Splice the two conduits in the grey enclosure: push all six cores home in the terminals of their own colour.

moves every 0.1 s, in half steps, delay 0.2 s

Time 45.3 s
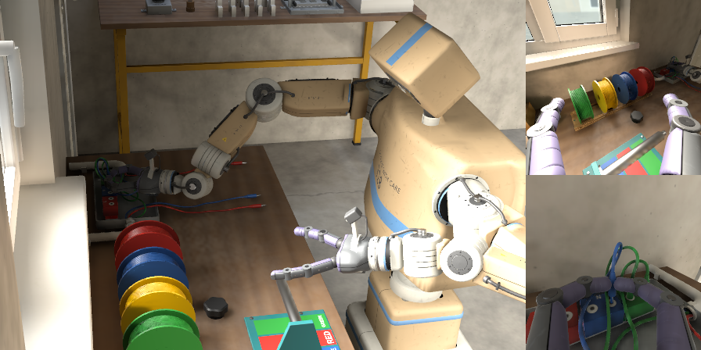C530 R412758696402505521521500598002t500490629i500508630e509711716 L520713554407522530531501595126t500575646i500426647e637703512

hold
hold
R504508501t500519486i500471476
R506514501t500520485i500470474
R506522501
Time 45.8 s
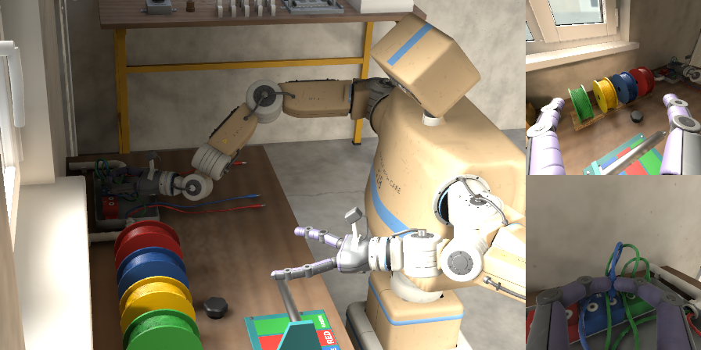C530 R412759696402505521521500598002t500490629i500508630e509712716 L520713554407522530531501595126t500575646i500426647e637703512

R505526503t500520485
R507530503
R506534501
R506532501
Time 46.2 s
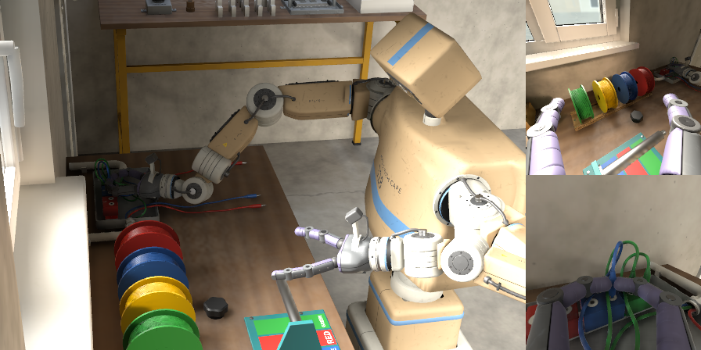C530 R412761696402504521521500598001t500490629i500508630e509714715 L520713553407522530531501595126t500575646i500426647e636703512

hold
hold
R504512501
R502500502
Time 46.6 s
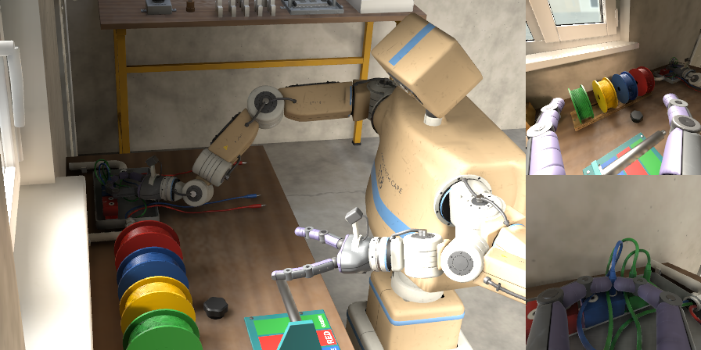C530 R413762696402504521521500598001t500490629i500508630e510715714 L520713553407522530531501595126t500575646i500426647e636703511

R503494504
R503492504
R501492504
hold
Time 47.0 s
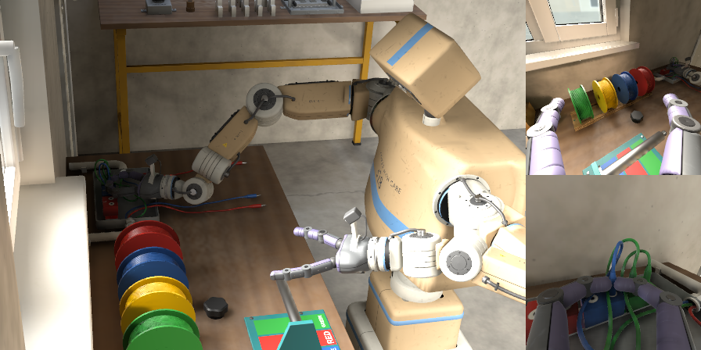C530 R412761696402506521521500598001t500490629i500508630e509713715 L519713554407522530531501595126t500575646i500426647e636703511

R502492502
hold
Rt500520485
R503494504t500514490i500478482
R503496504t500501498i500495495
Rt500491502i500510500
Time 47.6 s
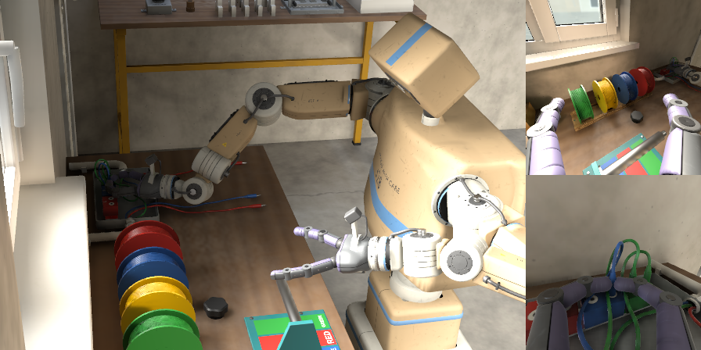C530 R412761696402505521521499598001t500490629i500508630e509713715 L520713554407522530531501595126t500575646i500426647e637703512

R502498502t500490502i500512500
Rt500490502i500513501
R506502501t500495500i500507501
R510500500497500494500i500502501
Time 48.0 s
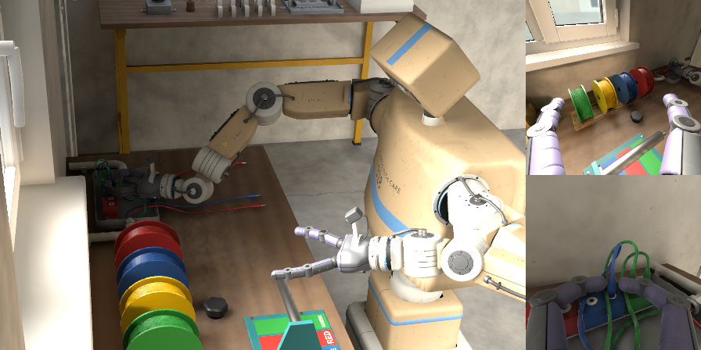C530 R413761696402505521521500598018t500482631i500516630e509713715 L520713554407522530531501595126t500575646i500426647e637703512

R516496501496498488500t500500499
R535492501494494475500t500501500i500499500
R553486500492492461500t500502500
R567482500492490453500
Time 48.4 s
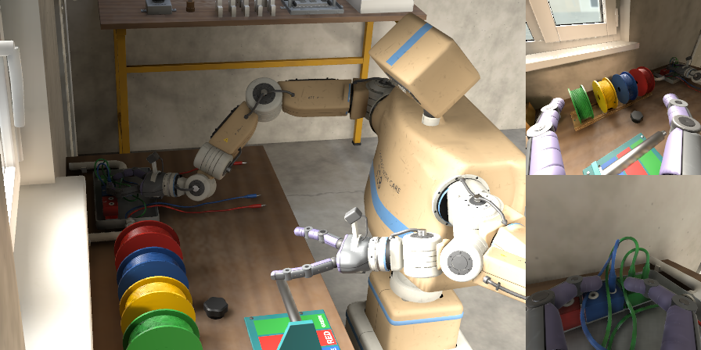C530 R415761696403511520520500598025t500479630i500520631e509711717 L520713554407522530531501595126t500575646i500426647e637703512

R575482500492490453500
R583482503494488452500
R592482508494488450500
R601484512496490450500
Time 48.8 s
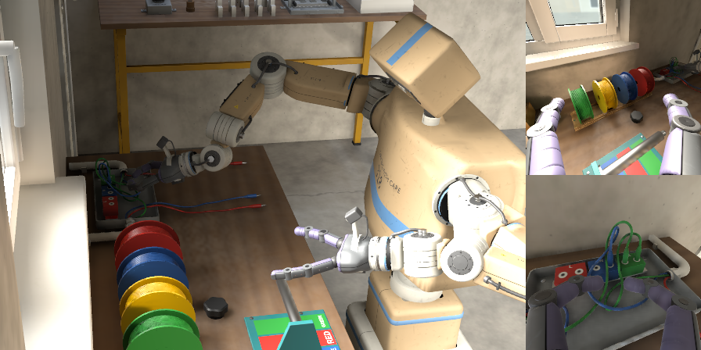C530 R431759695412546510511500599023t500480630i500520631e512699735 L520713554407522530531501595126t500575646i500426647e637703512

R605486514498490450500
R610488515498488450500e527446532
R616490518498488450500e535432529
R623492521500486449500e537438529
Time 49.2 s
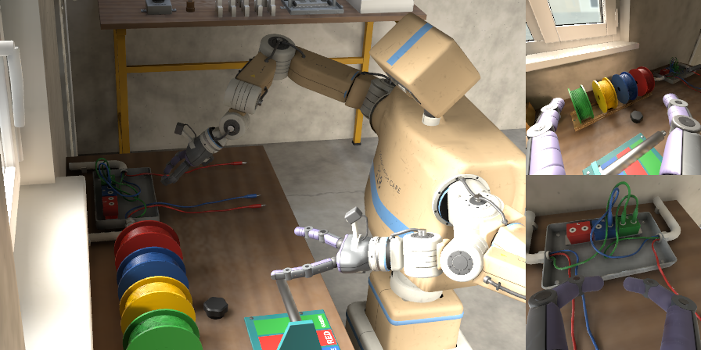C530 R453757697432573501502500600023t500480630i500520631e517689744 L520713554407522530531501595126t500575646i500426647e637703512

R625496523502486449500e537448527
R623504523504484449500e532462523
R621512521506484448500e527468516
R611522521506482450500e516484510
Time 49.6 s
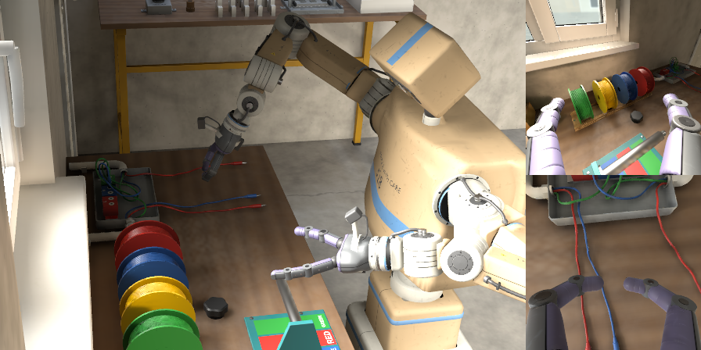C530 R479757701460591497492500600023t500480630i500520631e525678751 L520713554407522530531501595126t500575646i500426647e637703512

R596530519507480452500e503500504
R569542515508480458500e486514490
R542546510507484467500
R519530503505490479500
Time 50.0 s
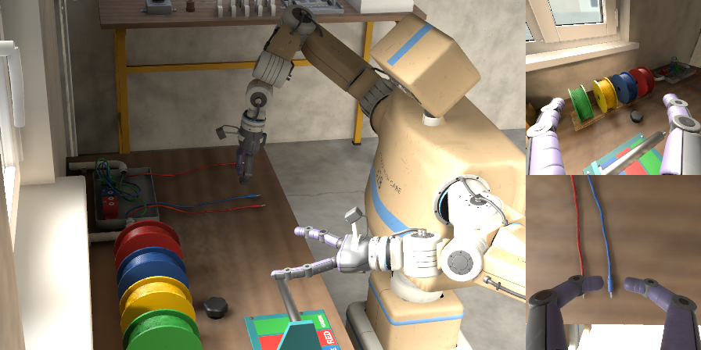C530 R498762704487599497480500598023t500480630i500520631e528676753 L520713554407522530531501595126t500575646i500426647e636703512

R509510503
hold
hold
R502518500
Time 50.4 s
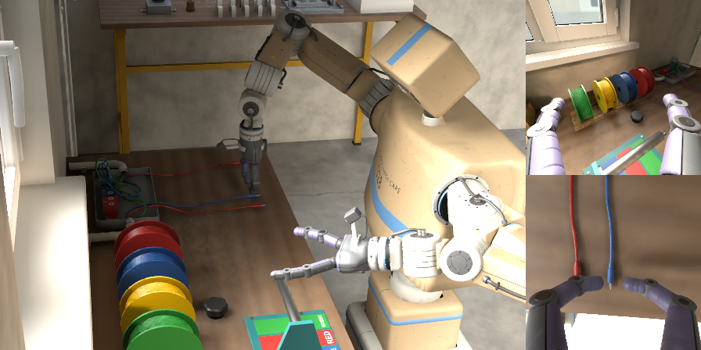C530 R501767705500600500474500596023t500480630i500520631e524679750 L520713554407522530531501595126t500575646i500426647e636703512

R504534497t500503498i500494497
R504534499t500502500i500497500
R502524502t500505498i500492497
R502514502t500499501i500501501
